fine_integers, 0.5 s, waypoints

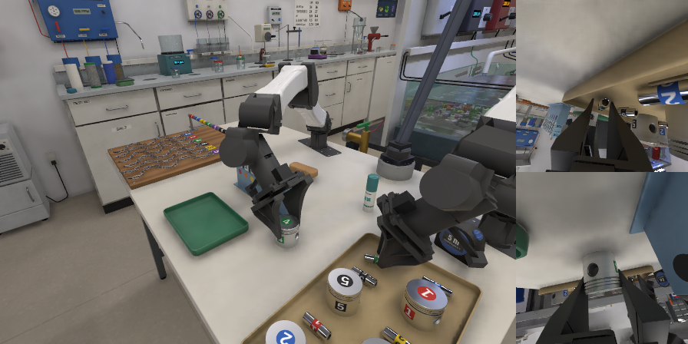R 444 102 34, -19 67 -72, -97 -24 3, 51. L 320 247 18, 46 -52 -72, 72 70 -5, 27. Camera 676 486 398, -36 -81 -46, -90 43 -5
44446,10209,3378,-20135,15925,8373,5141,32044,24721,1801,9159,22374,-4379,2732

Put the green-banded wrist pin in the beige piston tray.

44572,10202,4002,-20128,15909,8356,6532,31336,25909,7573,9165,22413,-4409,2706
